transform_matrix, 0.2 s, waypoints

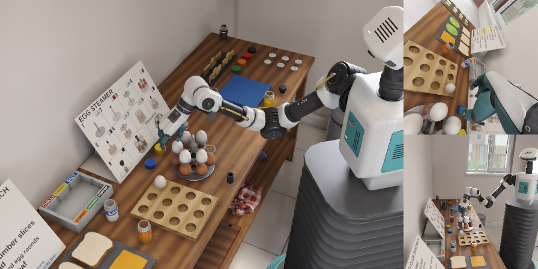R 557 -338 190, 11 -17 -98, 87 49 1, 33, tips 15 14 124, 15 80 125, 7 43 74, -10 40 66, -21 39 60. Base. Camera 684 818 1268, -15 -73 -67, -98 21 -1
matrix: -0.482 0.869 0.110 0.557 0.852 0.494 -0.171 -0.338 -0.203 0.011 -0.979 0.190; gripper: 0.033; thumb: 0.015 0.014 0.124; index: 0.015 0.080 0.125; middle: 0.007 0.043 0.074; ring: -0.010 0.040 0.066; little: -0.021 0.039 0.060
base: 0.000 0.000 0.000

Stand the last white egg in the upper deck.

matrix: -0.303 0.950 0.070 0.579 0.930 0.311 -0.197 -0.321 -0.209 0.005 -0.978 0.164; middle: 0.007 0.043 0.073
